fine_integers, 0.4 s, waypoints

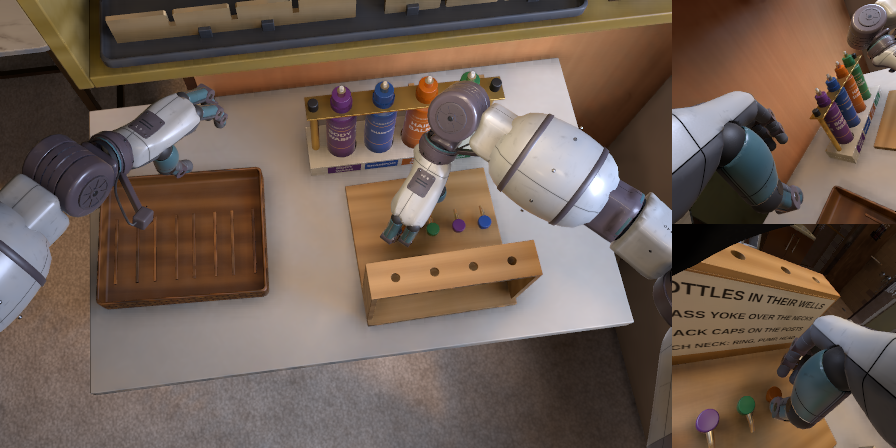R 641 -109 77, -1 1 -100, -72 69 2, 31, tips 21 32 153, 30 83 154, 5 83 154. L 756 235 269, 23 -21 -95, -71 63 -31, 67, tips 22 -14 153, 30 -102 155, 6 -102 154. Base. Camera 263 77 1195, 33 -4 -94, -13 -99 0
64130,-10868,7666,12272,-28822,-271,3069,2137,3188,15256,2965,8297,15422,530,8296,15429,75614,23468,26870,-12149,27223,-4411,6707,2151,-1426,15275,2976,-10173,15452,553,-10173,15444,0,0,0

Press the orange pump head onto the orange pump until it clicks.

63993,-10722,3839,12270,-28816,-274,3137,2171,3239,15318,2965,8397,15422,530,8396,15429,75597,23479,26869,-12150,27224,-4411,6704,2151,-1387,15277,2971,-10234,15431,558,-10245,15413,7,1,0
